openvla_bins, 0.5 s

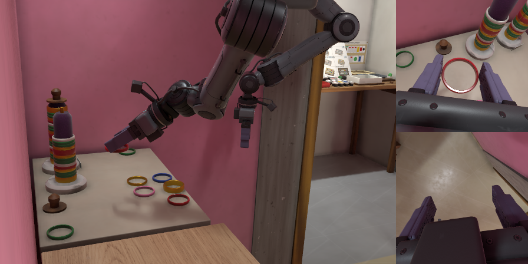R 170 28 1589, -3 96 29, 16 -28 95, 94. L -203 24 1104, -82 49 28, 16 -28 95, 59. Base. Camera 519, 3 -96 -29

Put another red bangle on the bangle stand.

128 128 128 128 128 128 255 66 64 151 128 128 128 146 128 128 128
